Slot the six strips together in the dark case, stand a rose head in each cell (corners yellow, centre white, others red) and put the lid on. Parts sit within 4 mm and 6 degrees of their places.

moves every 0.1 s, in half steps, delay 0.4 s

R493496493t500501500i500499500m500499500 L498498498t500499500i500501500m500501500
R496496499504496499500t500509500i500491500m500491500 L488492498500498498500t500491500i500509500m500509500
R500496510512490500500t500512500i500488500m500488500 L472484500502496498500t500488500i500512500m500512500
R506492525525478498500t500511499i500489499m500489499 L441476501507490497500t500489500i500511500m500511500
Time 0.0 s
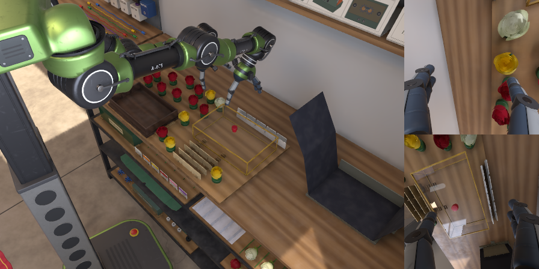C545 R533733539500600500585500552126t500425646i512574647m488574647e491647490 L508756603541588525425548454126t500575645i512426647m488426647e424693552

R510490540535466497500t500510499i500490499m500490499e495534491 L411472501509482495500t500489500i500511500m500511500
R510484552543452496500t500511500i500489500m500489500e492538489 L380470502513468492500t500489500i500511500m500511500
R509480560550442493500t500512500i500488500m500488500e494540489 L358468505518456490500t500489500i500511500m500511500
R507474560552436492500t500512500i500488500m500488500e498532490 L346468505522444489500t500489500i500511500m500511500
R506470557552432490500t500512500i500488500m500488500 L340468504526438486500t500489500i500511500m500511500
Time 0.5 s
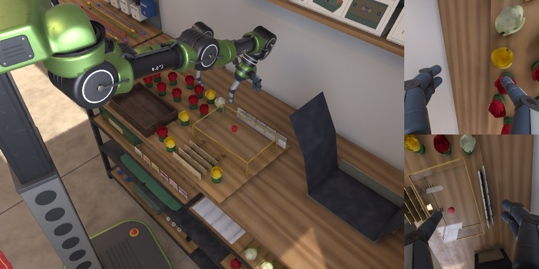C545 R534733543500600508581495558105t500438646i512560647m488560647e490649489 L502754604541587528427550453106t500562646i512439647m488439647e420696551

R501470549548430489500t500512500i500488500m500488500 L340470504529434484500t500496500i500503500m500503500
R498468542546428489500t500512500i500488500m500488500 L340470504529434482500t500484498i500513499m500513499
R493468531543426486500t500512500i500488500m500488500 L339468506529438480500t500498500i500502500m500502500
R491468523541424484500t500512500i500488500m500488500 L340468504529446480500t500485498i500513499m500513499
R488470514537422481500t500512500i500488500m500488500 L339468506527454484500t500504500i500498500m500498500
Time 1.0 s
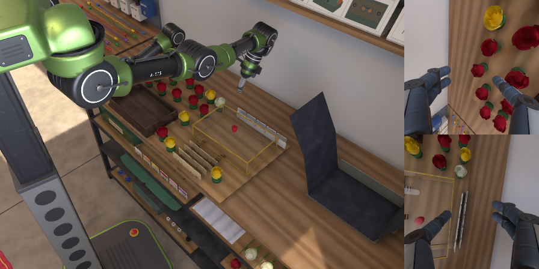C545 R537729557494591541549467581070t500456645i512543647m488543647e489656487 L472747606534578553451562439073t500546646i512456647m488456647e396711539

R485474506533420481500t500512500i500488500m500488500 L339468506524462487500
R486478498527420480500t500512500i500488500m500488500 L339468506517470492500
R485484490523420479500t500505499i500496499m500496499 L339468508511478496500
R489488482522420477500t500516494i500488496m500488496 L341466509506484501500
R490492474518418476500t500504499i500497499m500497499 L341466511501488504500
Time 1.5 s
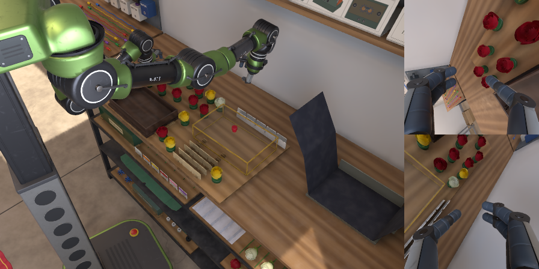C545 R535722564474577558498440580034t500474646i512525647m488525647e488662485 L438741608517561577486579440056t500537645i512463646m488463646e372717521

R495496465514418474500t500512495i500490497m500490497 L341466509495490505500
R498500461510418473500t500495503i500502502m500502502 L341466509493492505500
R503504456508418473500t500503500i500497500m500497500 L351470508491492503500
R507508453504418472500t500510496i500492497m500492497 L365472508492492501500
R514512447502418472500t500495502i500503501m500503501 L392478506
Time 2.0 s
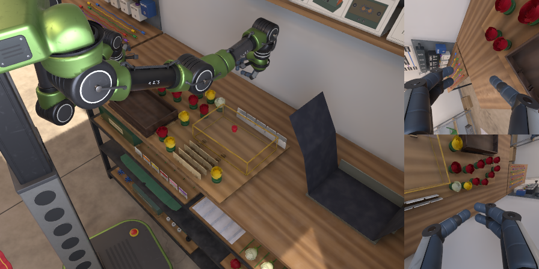C545 R533719561454575548447433552007t500489643i512513645m488513645e487666483 L404734611507557582495582443065t500542645i512460647m488460647e361716505

R522512447498418471500i500505502m500505502 L419482504496494501500
R531514444495418469500t500490504 L449488502
R535514443493420469500
R539514445490426470500
R540510451490434474500
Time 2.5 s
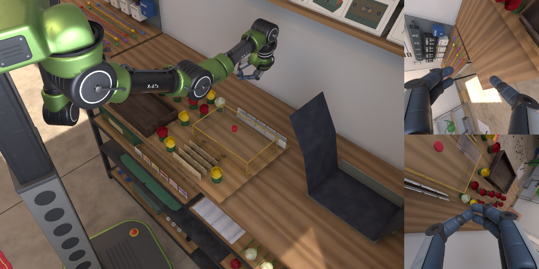C545 R534721552448583521416446507001t500492643i512510644m488510644e486670481 L376728613503561579498579439065t500542645i512460647m488460647e367716501

R534508461489446478500 L498500498
R525506471492460485500
R515504482496474489500
hold
R503498494498496498500
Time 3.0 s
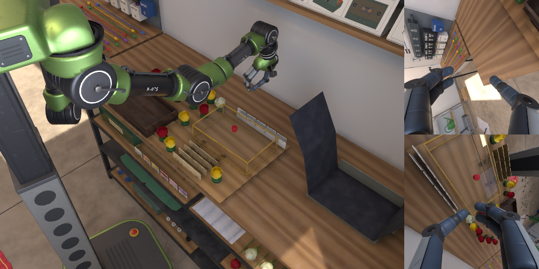C545 R542724540464593491415463463012t500485645i512514646m488514646e485673479 L371727614501562579498579438065t500542645i512460647m488460647e369716502

hold
hold
hold
hold
hold
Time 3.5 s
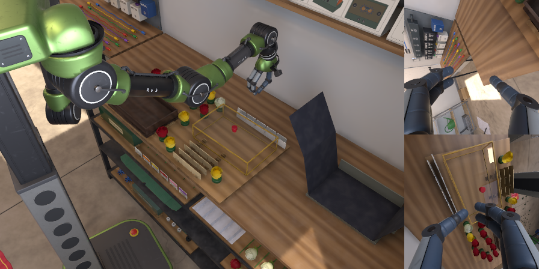C545 R545725537471594483419466451012t500485645i512514646m488514646e484675479 L371727614501562579498579438065t500542645i512460647m488460647e369716502

R497498495 L499496496
R497496495
hold
R497496495
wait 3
B500499501
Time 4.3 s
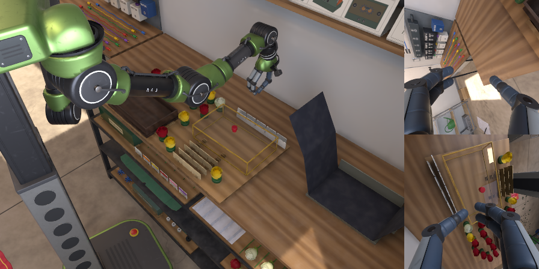C545 R545725537471594482419466452012t500485645i512514646m488514646e484675479 L371727613501562579498579438065t500542645i512460647m488460647e369716502

B502492504
B505479511
L501496494 B508465519
B511454525
B513445529
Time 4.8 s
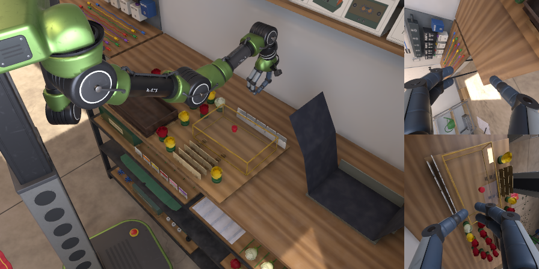C545 R545725537471594482419466451012t500485645i512514646m488514646e484675479 L371727613501562579498579438065t500542645i512460647m488460647e369716502

B514440532
B514439534
L495502503500500498500 B514442532
B513449529
B510458523
